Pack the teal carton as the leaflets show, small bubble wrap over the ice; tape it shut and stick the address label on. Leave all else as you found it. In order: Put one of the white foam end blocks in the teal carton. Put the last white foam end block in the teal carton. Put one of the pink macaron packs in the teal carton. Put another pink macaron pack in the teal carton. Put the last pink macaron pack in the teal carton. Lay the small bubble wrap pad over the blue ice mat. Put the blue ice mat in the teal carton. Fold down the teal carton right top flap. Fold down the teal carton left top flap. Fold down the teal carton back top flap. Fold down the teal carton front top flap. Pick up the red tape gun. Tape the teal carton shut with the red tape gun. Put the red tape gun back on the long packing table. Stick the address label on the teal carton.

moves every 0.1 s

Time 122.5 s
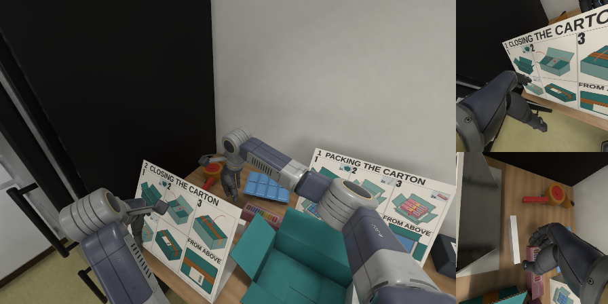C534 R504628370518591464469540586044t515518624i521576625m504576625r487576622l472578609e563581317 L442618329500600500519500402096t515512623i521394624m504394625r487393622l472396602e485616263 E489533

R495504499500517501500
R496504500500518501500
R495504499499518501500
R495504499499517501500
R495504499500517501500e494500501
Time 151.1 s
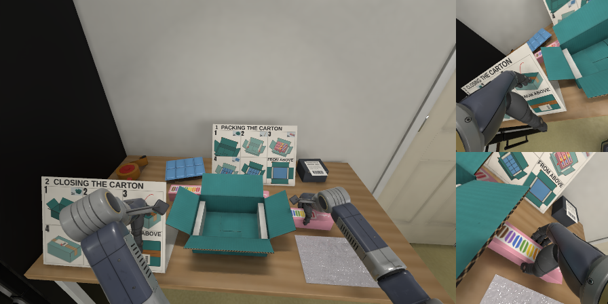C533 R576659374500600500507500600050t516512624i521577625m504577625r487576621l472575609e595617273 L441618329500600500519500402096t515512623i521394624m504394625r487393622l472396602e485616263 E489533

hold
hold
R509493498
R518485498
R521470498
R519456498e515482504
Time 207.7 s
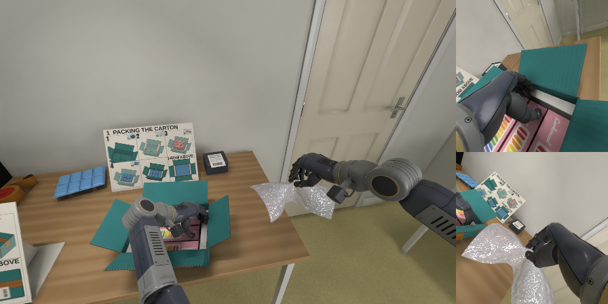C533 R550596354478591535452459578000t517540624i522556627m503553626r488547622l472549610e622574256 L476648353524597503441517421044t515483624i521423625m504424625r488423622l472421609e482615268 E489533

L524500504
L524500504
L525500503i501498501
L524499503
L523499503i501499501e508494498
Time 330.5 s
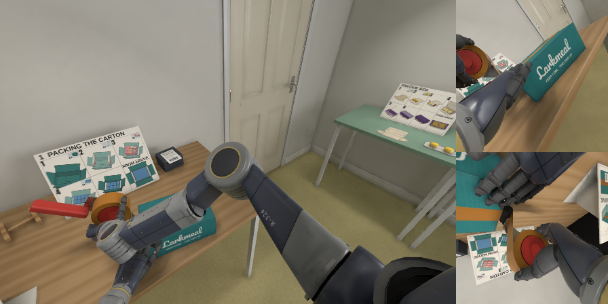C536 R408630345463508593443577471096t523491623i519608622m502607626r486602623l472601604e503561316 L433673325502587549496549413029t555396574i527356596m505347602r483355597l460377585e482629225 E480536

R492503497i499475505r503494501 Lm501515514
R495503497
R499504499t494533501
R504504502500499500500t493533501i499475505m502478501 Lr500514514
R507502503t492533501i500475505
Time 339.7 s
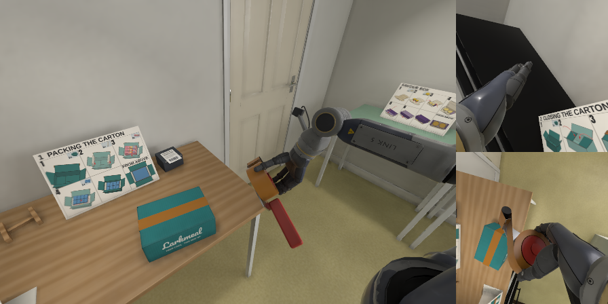C536 R530600353417555492550581532096t516492623i521609622m504609626r488605622l472601604e609548289 L342587247422550537545587479029t555396574i527357597m505347602r482355597l460377585e447638209 E480536

R533505501507499484500e505501491
R533505501508500483500e504500492
R532505500508501483500e504501492
R531506499507502483500e503500493
R530507498506503483500e502496493
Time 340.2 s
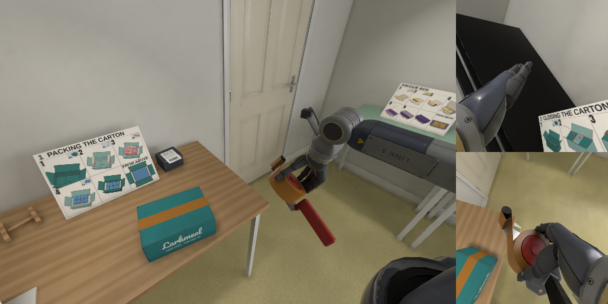C536 R547604355436577501571559540096t516492623i521609622m504609626r488605622l472601604e612548283 L342587248422550537545587479029t555396574i527357597m505347602r482355597l460377585e447638209 E480536

R528507497506503482500e502500496
R527508497506504482500e501498497
R526509496506505483500e500501499
R525509495505505483500e500504501
R524509495505506483500e498501504
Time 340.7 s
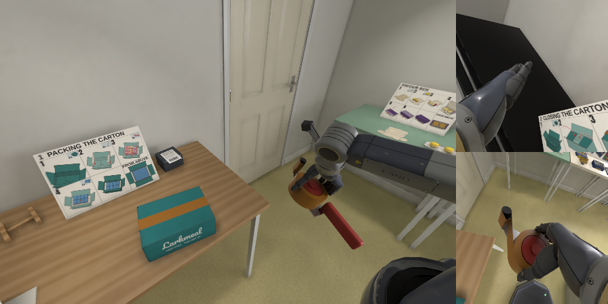C536 R564611354468593515589525538096t516492623i521609622m504609626r488605622l472601604e613548281 L342587248422550537545587479029t555396574i527357597m505347602r482355597l460377585e447638208 E480536

R523509496505506483500
R522508496505505484500
R517506496504504487500
R511503496502503491500
R505501497t496533501i499475505m502477501r501490502
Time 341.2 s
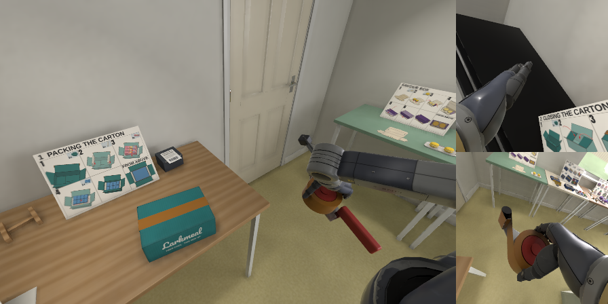C536 R574615353491597523595501531096t516492623i521609622m504609626r488605622l472601604e611546284 L342587248422550537545587479029t555396574i527357597m505347602r482355597l460377585e447638208 E480536

hold
hold
R500498498500500499500
hold
hold
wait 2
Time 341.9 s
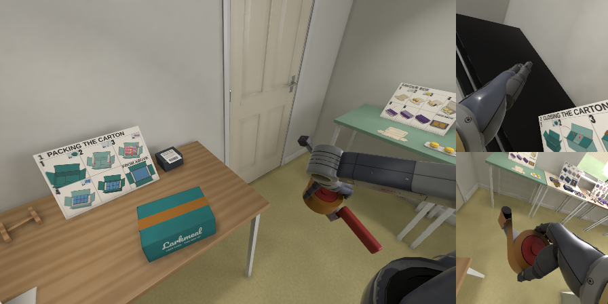C536 R575615353492597523595500531096t515491623i521608622m504609626r487605622l472601604e611546284 L342587248422550537545587479029t555396574i527357597m505347602r482355597l460377585e447638208 E480536

R499497498 L499500498
R498497498 L498500498
hold
hold
hold
hold
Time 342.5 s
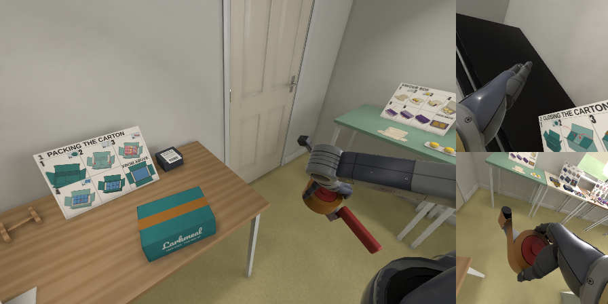C536 R574615353492597523595500531096t515491623i521608622m504609626r487605622l472601604e611545284 L342587248422550537545587479029t555396574i527357597m505347602r482355597l460377585e446638208 E480536

Re503511500
Re505523500
Re504522500
hold
hold
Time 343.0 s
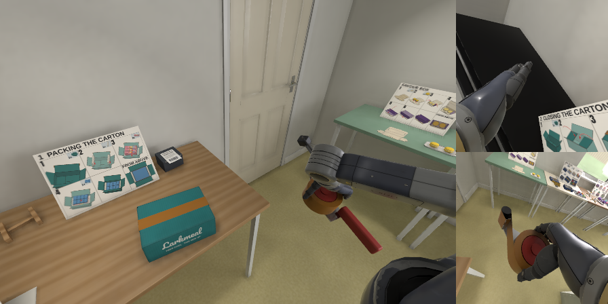C536 R574615353492597523595501531096t515491623i521608622m504609626r487605622l472601604e612553284 L342587248422550537545587479029t555396574i527357597m505347602r482355597l460377585e446638208 E480536

hold
B500500501
B501501505
B502503514
L499501498 B503505524
Rt498533501i498475505r502490502 B504506533
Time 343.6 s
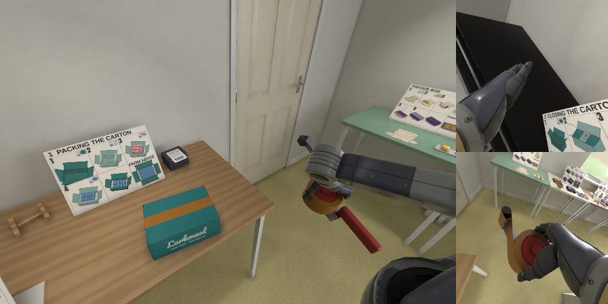C536 R574615353492597523595501531096t515491623i521608622m504609626r487605622l472601604e612553284 L342587247422550537545587479029t555396574i527357597m505347602r482355597l460377585e446638208 E480536

B505508541
B506509549
B507511557
B508512564
B509513569
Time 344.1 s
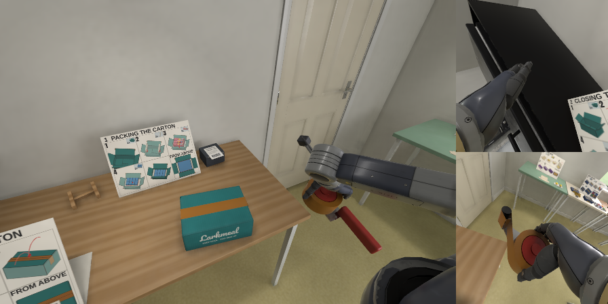C536 R574615353492597523595501531096t515492623i521609622m504609626r488605622l472601604e612553284 L342587247422550537545587479029t555396574i527357597m505347602r482355597l460377585e446638208 E480536

B509514573
B509515577
B510516580
B510516581
B510516581
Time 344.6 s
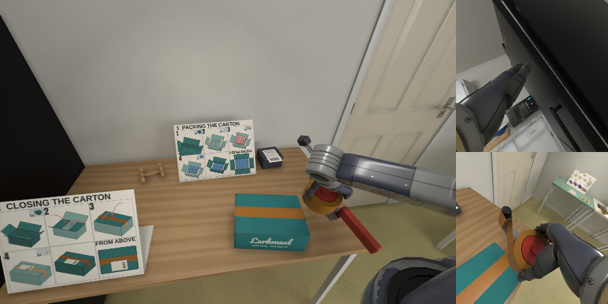C536 R574615353492597523595501531096t515492623i521609622m504609626r488605622l472601604e612553284 L342587247422550537545587479029t555396574i527357597m505347602r482355597l460377585e446638208 E480536

B509515580
B509515578
B509514574
B509513570
B508512565
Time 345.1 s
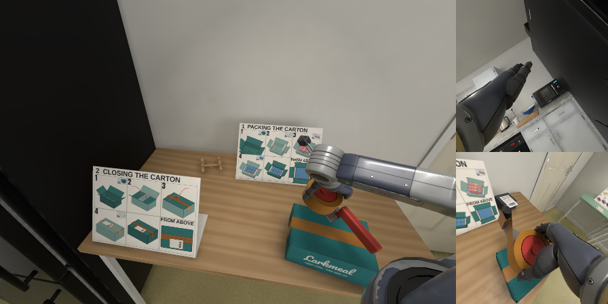C536 R574615353492597523595500531096t515492623i521608622m504609626r488605622l472601604e610553287 L342587247422550537545587479029t555396574i527357597m505347602r482355597l460377585e446638207 E480536

B507512559
B507510552
B506508544
B504507536
B503505527
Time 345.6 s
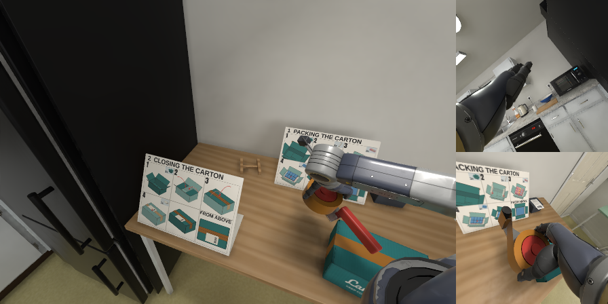C536 R575615353492597523595500531096t515492623i521608622m504609626r488605622l472601604e612553285 L342587247422550537545586479029t555396574i527357597m505347602r482355597l460377585e447638207 E480536

B502503517
B501501508
B504500503
B510499502
B519498504
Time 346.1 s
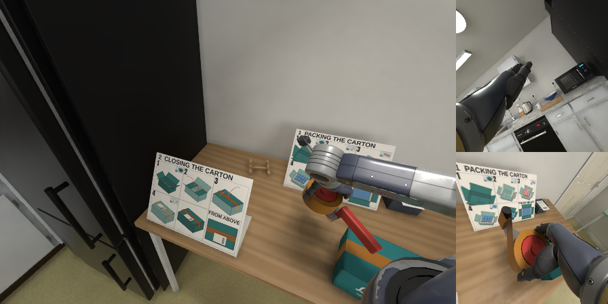C536 R574615353492597524595500531096t515492623i521608622m504609626r488605622l472601604e612553285 L342587248422550537545587479029t555396574i527357597m505347602r482355597l460377585e446638209 E480536

B527497507
B535497510
B542497512
B548496514
B553495515
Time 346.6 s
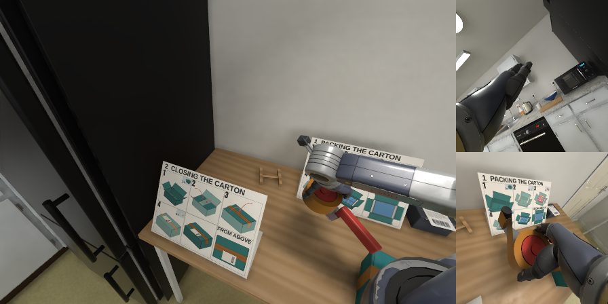C536 R574615353492597524595500531096t515492623i521608622m504609626r488605622l472601604e611553288 L342587248422550537545587479029t555396574i527357597m505347602r482355597l460377585e446638211 E480536

B556495516
B559495517
B560495517
B561495517
B560495517
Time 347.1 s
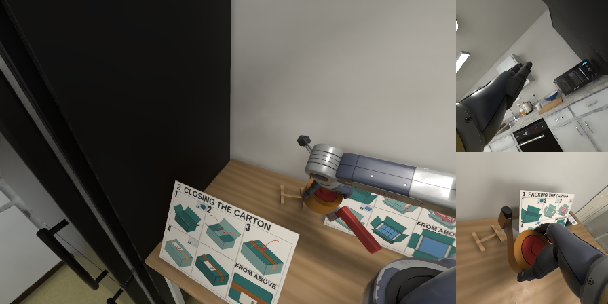C536 R574615353492597523595501531096t515492623i521608622m504609626r488605622l472601604e611553288 L342587247422550537545587478029t555396574i527357597m505347602r482355597l460377585e446638211 E480536

B558495517
B554495515
B549495514
B544496512
B538497511
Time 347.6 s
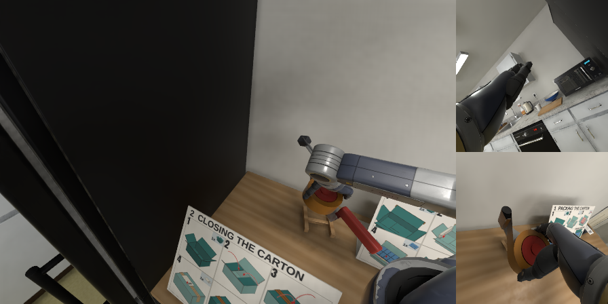C536 R574615352492597523595501531096t515492623i521608622m504609626r488605622l472601604e612553285 L342587247422550537545587478029t555396574i527357597m505347602r482355597l460377585e446638209 E480536

B530497509
B522497507
B514499504
hold
hold
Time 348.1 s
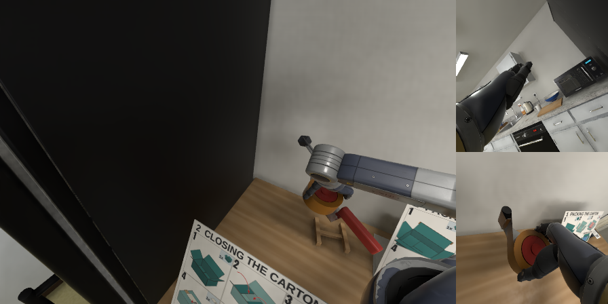C536 R575615352492597523595501531096t515492623i521608622m504609626r488605622l472601604e613553282 L342587247422550537545587478029t555396574i527357597m505347602r482355597l460377585e447638207 E480536

hold
hold
hold
Rt499533501i499475505m500477501
hold
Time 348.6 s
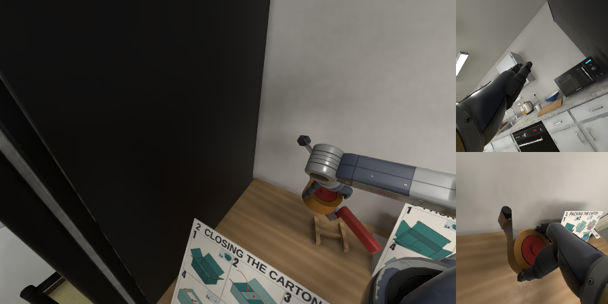C536 R574615353492597523595500531096t515492623i521608622m504609626r488605622l472601604e612553284 L342587248422550537545587478029t555396574i527357597m505347602r482355597l460377585e447638208 E480536

hold
hold
R494504502499504500500 L500500498
R488513507498508500500
R482522512496511499500
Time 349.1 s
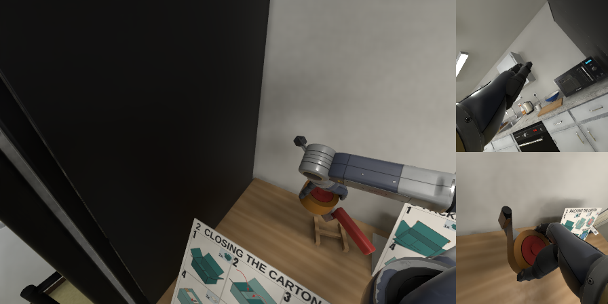C536 R572618355493597522597501526096t516491623i521608622m504609626r488605622l472601604e610555290 L342587248422550537545587479029t555396574i527357597m505347602r482355597l460377585e447638209 E480536

R479526515496514499500
R477529515496516499500
R476529515495516499500
R476529515495516500500e462520535
R476529515495517500500e459515532
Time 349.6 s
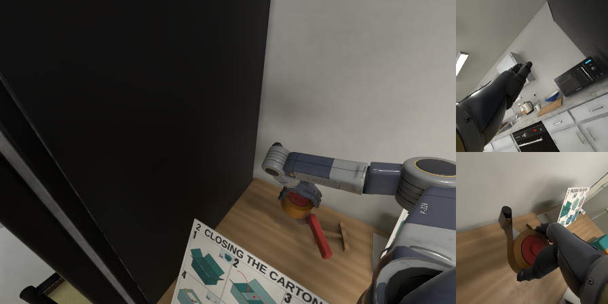C536 R560635363499599515600501497096t516491623i521608622m504608626r488604622l472601604e592566311 L342587247422550537545587478029t555396574i527357597m505347602r482355597l460377585e447638208 E480536

R476530516496517500500e457517528
R476529517496516499500
R478528516496515499500
R480525514496514500500
R485519510497511500500t496533501m502477501
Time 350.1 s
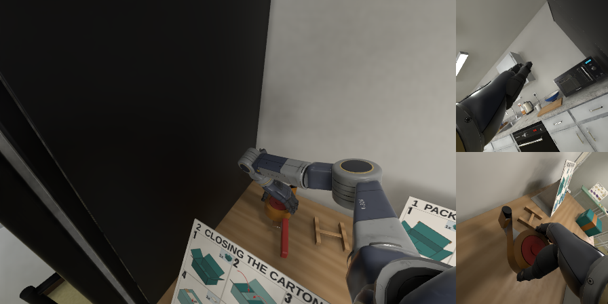C536 R549650371503600506595499470096t516491623i521608622m504608626r488604622l472601604e568577323 L342587247422550537545587478029t555396574i527357597m505347602r482355597l460377585e447638208 E480536

R491511506498507500500
R496504502
R499500500500501500500
hold
hold
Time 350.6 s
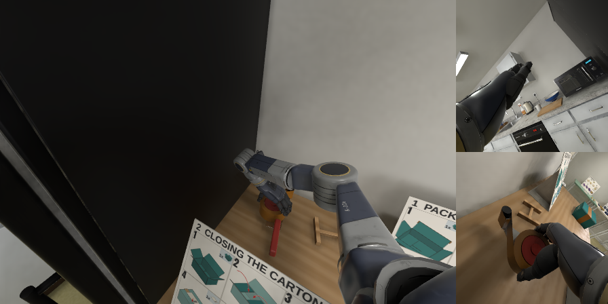C536 R546656374503600503592498461096t516491623i521608622m505608626r488604622l472601604e561580324 L342587247422550537545587479029t555396574i527357597m505347602r482355597l460377585e447638208 E480536

hold
hold
hold
R501497500 L500500498
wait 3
R500508498
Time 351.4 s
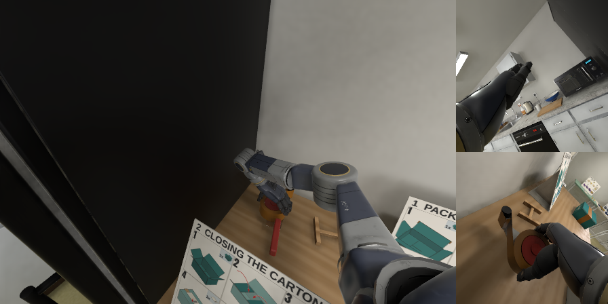C536 R546656374503600503592498461096t516491623i522608622m505608626r488604622l472601604e561580324 L342587247422550537545587479029t555396574i527357597m505347602r482355597l460377585e447638208 E480536

R500519498
R500528499
R500529499
R499524498
R500517499501500500500t496525502i499481504m501483501r501493502
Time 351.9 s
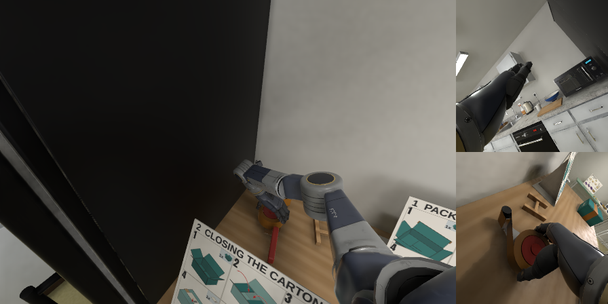C536 R546670374503600503592498461096t516491623i522608622m505608626r488604622l472601604e555587323 L342587247422550537545587479029t555396574i527357597m505347602r482355597l460377585e447638207 E480536

R501508499t499508502i500494502m500494501r500498501l500501500
Rt500499500i500501500m500501500r500501500
R500498499t500499500i500502499m500502499r500502499l500502499
Rt500499500i500503498m500504498r500504498l500503499
Rt500498500i500504497m500504497r500505497l500503498
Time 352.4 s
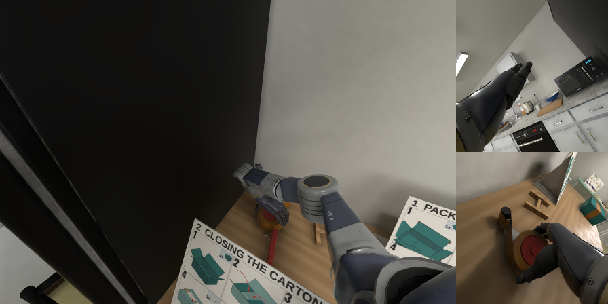C536 R546672375504600504592498461096t516487623i522611621m505611625r488607622l472603603e554588323 L342587247422550537545587479029t555396574i527357597m505347602r482355597l460377585e447638208 E480536

Rt500489495i500513491m500509493r500511493l501508494
Rt497489494i499510494m500506495r500509495
Rt497493495i499504497m499503497
Rt498498498i500497502r500502499
Rt502500499i500495504
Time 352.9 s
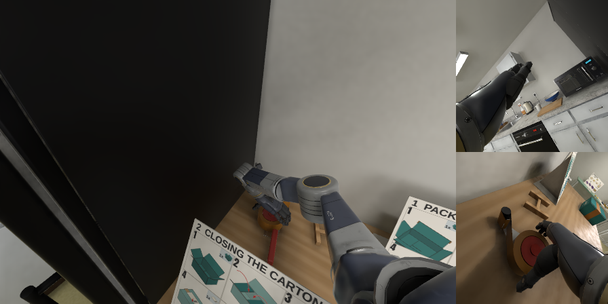C536 R546672375503600504592498461096t513477618i521621614m504618619r487617616l474608600e554588323 L342587247422550537545587479029t555396574i527357597m505347602r482355597l460377585e447638208 E480536

hold
hold
hold
Rl499504497
hold
R500499499501499501500
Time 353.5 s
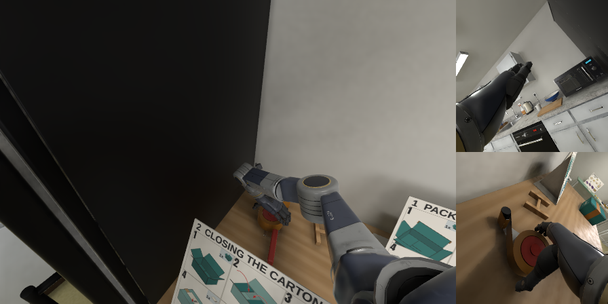C536 R546672374503600504592498461096t515477617i521617618m504618619r487618615l473609599e554588323 L342587247422550537545587479029t555396574i527357597m505347602r482355597l460377585e447638208 E480536

R501500498504497501500l499504497
R502500498507496501500
R502500497508496502500l499504497
R501500497508496503500
R501500497508495502500
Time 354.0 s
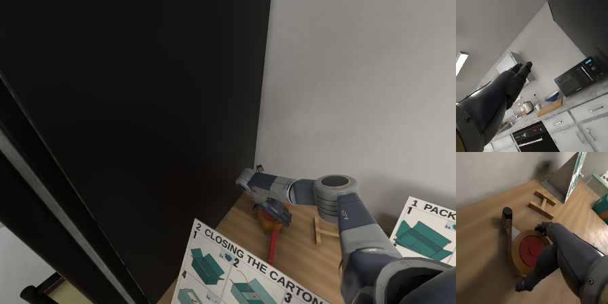C536 R546672374499599517595506469096t515477617i521617618m504618619r487618615l472614595e564587322 L342587247422550537545587479029t555396574i527357597m505347602r482355597l460377585e447638208 E480536

R501500498508495502500
R501501498508495502500
R501501498508496502500
R502500498508496502500
R501500499508495502500
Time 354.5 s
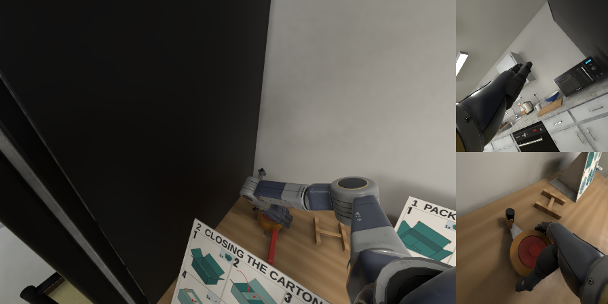C536 R546673374493595531597514479096t515477617i521617618m504618619r487618615l472614595e573586319 L342587247422550537545587479029t555396574i527357597m505347602r482355597l460377585e447638208 E480536

R498501500507495502500
R494500503505497501500
R491500506
R488500508
R486499509
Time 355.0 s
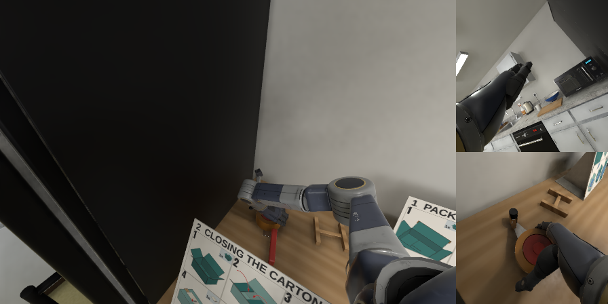C536 R542673378491593537597516483096t515477617i521618617m504618619r487618615l472614595e572586320 L342587247422550537545587479029t555396574i527357597m505347602r482355597l460377585e447638208 E480536

R487499509
R488499508
R488499508l500501499
R488499508
R488499508l499500500
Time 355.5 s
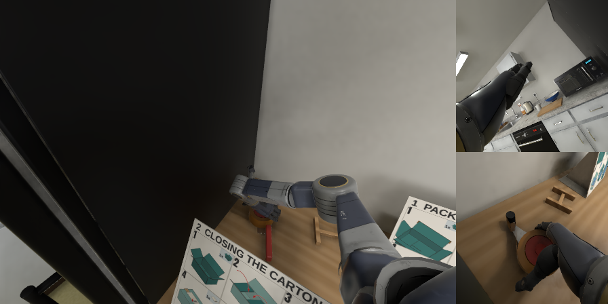C536 R535673383491593536597516483096t515477617i521617618m504618619r487618615l472615594e563587322 L342587247422550537545587479029t555396574i527357597m505347602r482355597l460377585e447638208 E480536

R489500508
R492500505
R496499502l500500499
hold
Rl501501499
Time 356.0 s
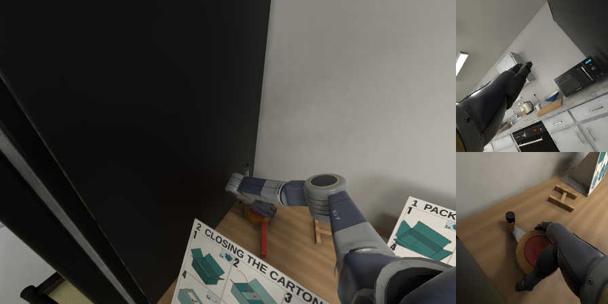C536 R532673385491593536597516483096t515477617i521617618m504618619r487618615l472613596e559587323 L342587247422550537545587479029t555396574i527357597m505347602r482355597l460377585e447638208 E480536

Rl500502498
R501500498501499500500l500501499
R503500495501497500500l500501498
R504500493500496500500l500501498
R504500493500495500500l499503497e511502497
R503500493500495500500
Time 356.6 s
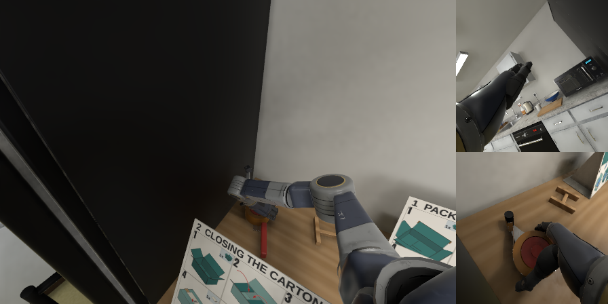C536 R533673383489592537598516488096t515477617i521617618m504618619r487618615l473612597e563587322 L342587247422550537545587479029t555396574i527357597m505347602r482355597l460377585e447638208 E480536

R503500493500496500500l499503497
R503499495500497500500
hold
hold
Rt500503502i500496503m500495503r500495503l499492506
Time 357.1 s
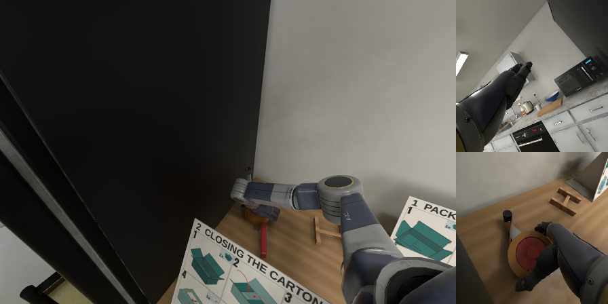C536 R534673381487592536598516493096t515477617i521617618m504618619r487618615l473612597e566587321 L342587247422550537545587479029t555396574i527357597m505347602r482355597l460377585e447638208 E480536

Rt500505503i500495503m500494503r500494503l499489507
Ri500494503m500495503r500494503
Ri500494504m500495503r500495503l500497502
Rt500501500m500496503l500501500
Rt500497498i500495503m500495503r500496502
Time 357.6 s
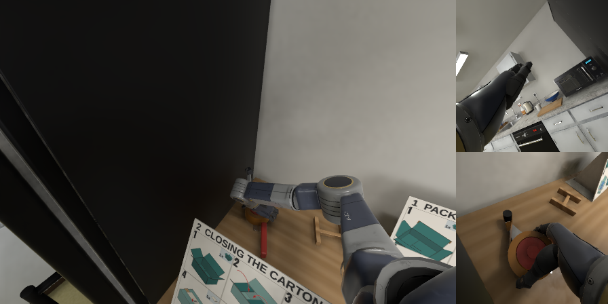C536 R534673381487592536598516493096t515481619i521610622m504610623r488610620l472602603e566587321 L342587247422550537545587479029t555396574i527357597m505347602r482355597l460377585e447638208 E480536

Ri500498501m500495502r500495501l500498501
Rm500494501r500495501l500497502
Rm500495500r500495501
Rm500496500r500494500l500498501
Rm500495500r500495500l501496502
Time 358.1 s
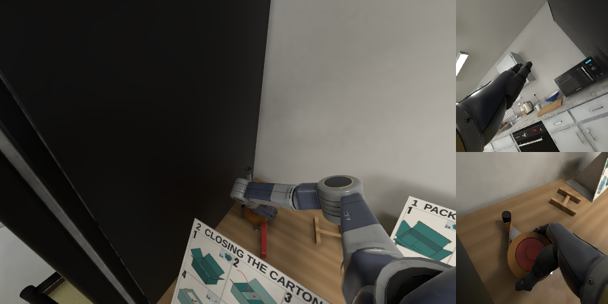C536 R534673381487593536598516493096t515478617i521608623m504602625r488602622l472599605e566587321 L342587247422550537545587479029t555396574i527357597m505347602r482355597l460377585e447638208 E480536

Rm500495500r500495500l500495502
Rt500503501i500497501m501500500r500499500l500502499
Rt500508503i500494502m500499500
Rt500513504i500492502m500497500
Rt500512504i500493502m500495500
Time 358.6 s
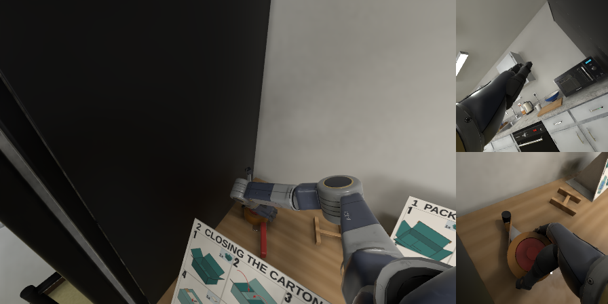C536 R534673381487592536598516493096t515480619i521605624m504601625r488599621l472599605e566587321 L342587247422550537545587479029t555396574i527357597m505347602r482355597l460377585e447638208 E480536

Rt499510503r500496501
R501500500500500500500m500493501r500495501
Rt498508502
hold
hold
R502500501500502499500
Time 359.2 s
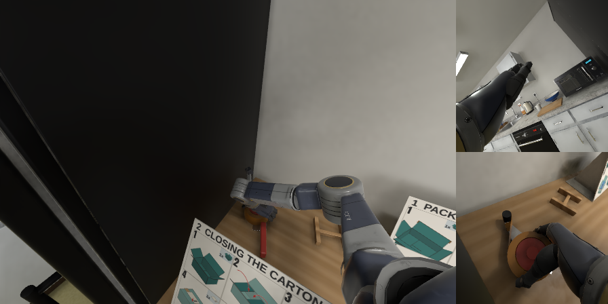C536 R534673381487592536598517493096t516482620i521604625m504602625r487599622l472599605e566587321 L342587247422550537545587479029t555396574i527357597m505347602r482355597l460377585e447638208 E480536

R502500502500504499500
R501500503500505500500t497508502
R501500503500506500500
R501500503500506500500
R501500502500505499500
